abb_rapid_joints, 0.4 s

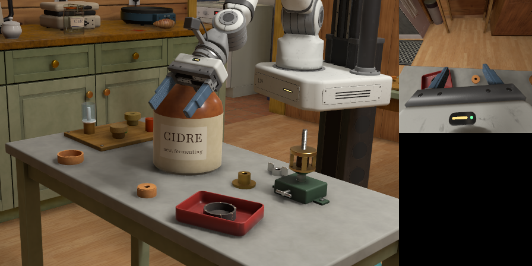R joints -42 51 80 -98 14 -72, 698 497 189, 72 33 -61, 42 -91 1, 81. Torso joints 487. Camera 1135 1544 455, -41 -87 -27, -91 42 3
MoveAbsJ [-41.6,50.9,80.0,-97.7,13.6,-72.4], vmax, fine, tool0;
g_MoveTo 81.4;
Set_torso [486.6];

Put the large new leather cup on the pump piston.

MoveAbsJ [-33.5,51.3,78.2,-87.5,11.0,-84.3], vmax, fine, tool0;
